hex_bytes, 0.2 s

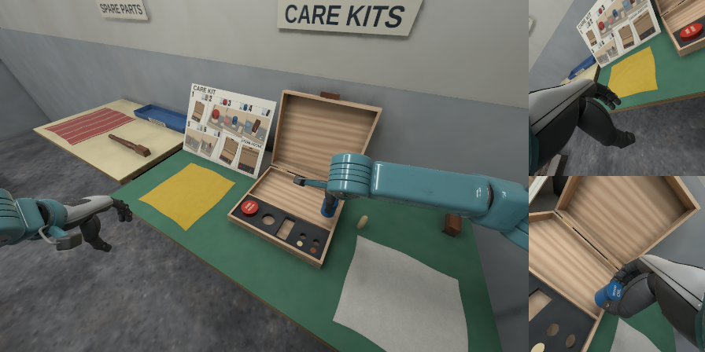R 186 421 342, 0 100 0, 50 0 87, 32, tips 16 24 124, 25 71 125, 6 71 125. L -351 402 244, 0 100 0, 0 0 -100, 61, tips 15 -9 124, 24 -85 125, 6 -85 125. Base. Head 0 43. Camera 1336, 0 68 74, 100 0 0

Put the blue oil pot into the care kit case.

A10706803800800800D1B8008008008008008008008008008008008008008008005B8800800800800800800800800800800800800800800
